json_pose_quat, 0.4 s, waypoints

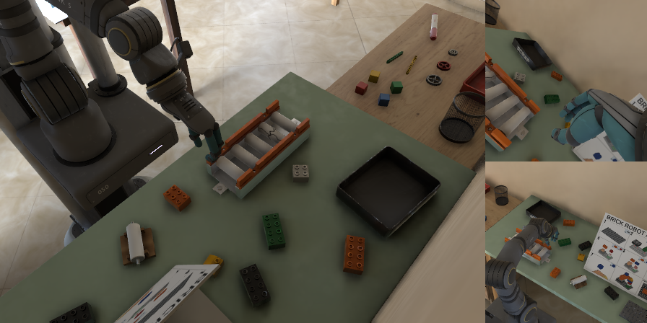R 407 100 152, 0 -1 -100, 100 -1 0, 23, tips 13 21 105, 18 56 105, 4 57 105. Base. Camera 757 -143 658, -44 41 -80, 73 68 -5
{"arm": {"position": [0.407, 0.100, 0.152], "rotation": [0.005, 0.711, 0.703, -0.002], "gripper": 0.023, "thumb": [0.013, 0.021, 0.105], "index": [0.018, 0.056, 0.105], "middle": [0.004, 0.057, 0.105]}, "base": [0.000, 0.000, 0.000]}

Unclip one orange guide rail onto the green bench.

{"arm": {"position": [0.367, 0.240, 0.088], "rotation": [0.000, 0.714, 0.700, -0.002], "gripper": 0.021, "thumb": [0.013, 0.023, 0.105], "index": [0.018, 0.056, 0.106], "middle": [0.004, 0.056, 0.105]}}
